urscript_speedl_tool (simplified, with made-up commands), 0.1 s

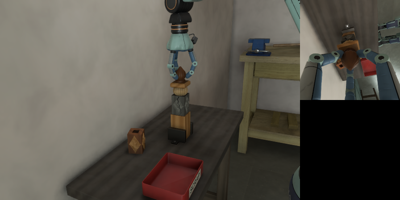R 102 213 888, 1 100 0, 27 0 -96, 34, tips 0 -25 145, 22 13 146, -21 13 145. Camera 469, -2 33 94, 100 5 0

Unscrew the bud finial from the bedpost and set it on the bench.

speedl(in_tool([0.000, 0.000, 0.000, 0.00, 0.00, -0.62]), a=5)
rq_move(220)
set_thumb([0.000, 0.000, 0.000])
set_index([0.000, 0.000, 0.000])
set_middle([0.000, 0.000, 0.000])
